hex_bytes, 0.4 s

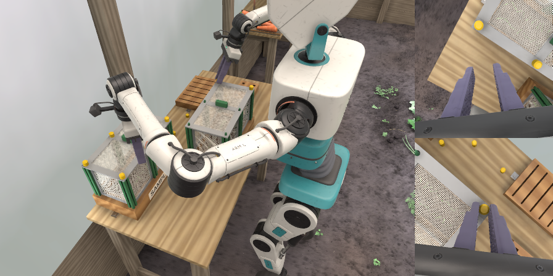R 20 782 1165, -36 93 -5, -16 0 99, 17. L -237 717 664, 0 100 0, -30 0 95, 32. Base. Camera 1025, -3 70 71, 100 4 0

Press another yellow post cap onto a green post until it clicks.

7F0802829800800800FFF800800800800800800BF6800800800
